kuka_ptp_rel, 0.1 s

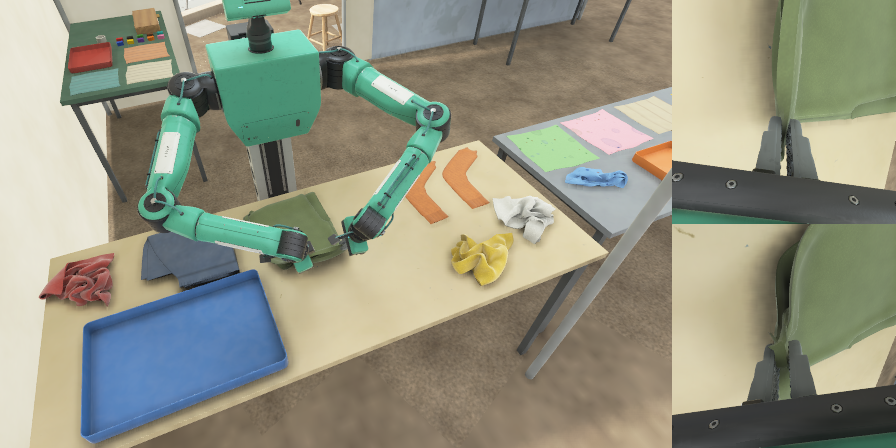R joints 69 24 -85 82 -78 88 -37, 537 -50 888, -47 22 -86, -88 -11 45, 10. L joints 84 27 -108 85 117 -76 -43, 535 88 888, -47 -19 -86, -88 10 46, 6. Torso joints 688. Base. Camera 1342 -220 1870, -66 23 -72, 35 94 -2

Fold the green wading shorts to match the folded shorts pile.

R: PTP_REL {A1 -0.34, A2 -1.69, A3 -0.12, A4 -4.48, A5 0.68, A6 1.20, A7 -2.75}
R: GRIP(6.5)
L: PTP_REL {A1 -1.33, A2 -1.83, A3 0.35, A4 -4.58, A5 0.78, A6 -2.07, A7 -2.62}
L: GRIP(6.6)
